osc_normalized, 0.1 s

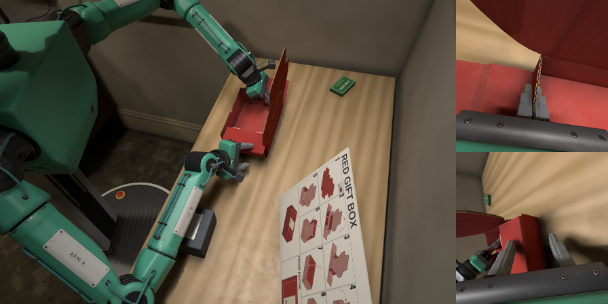R 592 28 66, 60 55 -58, -18 -61 -77, 55. L 685 300 26, 55 -14 -82, -25 -97 0, 2. Base. Camera 618 -581 905, -9 59 -80, 100 3 -8

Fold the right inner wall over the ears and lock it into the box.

[0.019, 0.050, 0.029, -0.074, 0.003, -0.017, -0.02, 0.000, 0.000, 0.000, 0.000, 0.000, 0.000, 1.00, 0.000, 0.000, 0.000]
